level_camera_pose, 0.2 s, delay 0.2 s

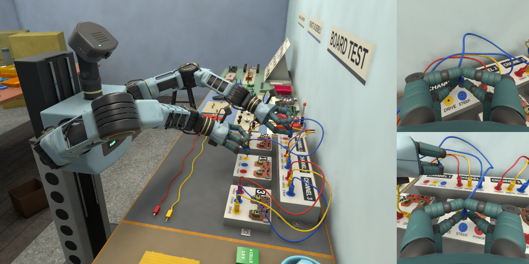R 158 427 811, 91 41 -5, -6 1 -100, 0, tips 19 -4 109, 19 8 109, -19 16 130, -19 -7 126. L 312 400 872, 77 37 -52, -56 1 -83, 0, tips 19 4 109, 19 -8 109, -19 -16 131, -19 7 127. Base. Camera 539, -1 43 90, 100 1 0
R540607453591541495494501400000t500500500i500500500m500500500r500500500 L578600468577537448444501417000t500500500i500500500m500500500r500500500 B500500500

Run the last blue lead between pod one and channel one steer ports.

R537612454591540493494497400000t500501498i500497498m500486494r500512494 L576604469579537451445505416000t500499499i500503499m500514494r500487493
